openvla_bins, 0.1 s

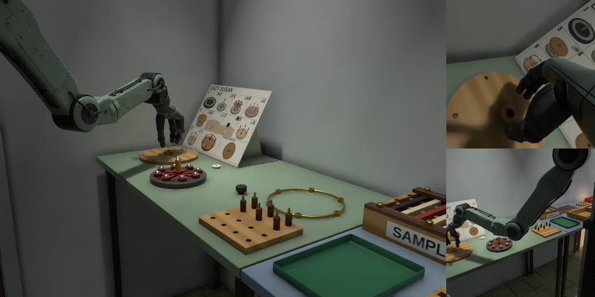R -211 -30 1475, 0 97 23, 42 -21 88, 61, tips 20 16 148, 31 97 150, 8 96 150, -13 48 80. Base. Camera 380, 1 -97 -23

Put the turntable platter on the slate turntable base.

129 135 130 128 128 128 114 128 128 128 128 128 128 128 128 128 128 128 128 128 128 128
